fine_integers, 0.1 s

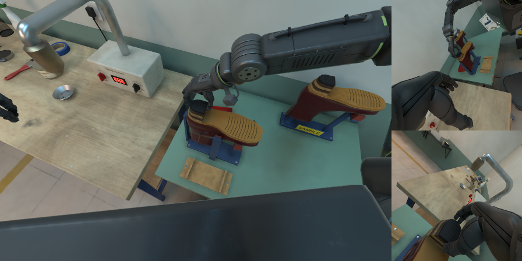R 424 -44 275, 1 1 -100, 45 89 1, 52, tips 13 7 105, 20 73 106, 5 71 105, -8 34 55, -18 32 50. L 304 361 411, 0 0 -100, -46 89 0, 66, tips 13 0 105, 18 -79 105, 3 -79 105, -10 -79 102, -23 -79 90. Base. Head -5 61. Camera 118 -6 661, 49 -5 -87, -10 -100 0
42416,-4423,27484,7200,30526,221,5218,1307,710,10472,1996,7266,10562,533,7108,10548,-845,3368,5520,-1766,3238,4961,30400,36134,41062,7353,-30516,-3,6623,1259,-10,10450,1771,-7882,10517,340,-7905,10523,-1049,-7948,10216,-2342,-7885,9030,0,0,0,-955,10599

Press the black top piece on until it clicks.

42433,-4395,27123,7208,30522,190,4538,1256,1099,10472,1996,6879,10562,533,6623,10548,-851,3407,5520,-1740,3251,4909,30391,36189,41026,7349,-30518,6,6659,1286,61,10450,1770,-7940,10515,337,-7907,10529,-1051,-7932,10217,-2376,-8019,8968,3,3,3,-953,10595
